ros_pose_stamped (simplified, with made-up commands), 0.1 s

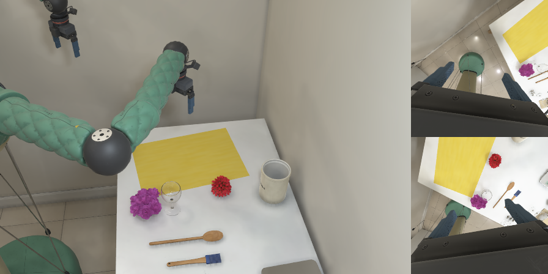R 576 -610 498, 0 0 -100, -1 -100 0, 110. L 542 -43 537, 0 0 -100, 0 -100 0, 110. Camera -340 -1418 1446, 59 44 -67, 60 -80 1
right_pose: {position: {x: 0.5762, y: -0.6096, z: 0.4977}, orientation: {x: -1.000, y: 0.005, z: 0.002, w: 0.002}}
right_gripper: {position: 0.1100}
left_pose: {position: {x: 0.5421, y: -0.0428, z: 0.5371}, orientation: {x: -1.000, y: 0.000, z: 0.001, w: 0.001}}
left_gripper: {position: 0.1100}

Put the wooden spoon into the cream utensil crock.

right_pose: {position: {x: 0.5647, y: -0.6264, z: 0.4657}, orientation: {x: -0.999, y: 0.036, z: 0.012, w: 0.006}}
right_gripper: {position: 0.0700}
left_pose: {position: {x: 0.5417, y: -0.0429, z: 0.5375}, orientation: {x: -1.000, y: 0.000, z: 0.000, w: 0.000}}
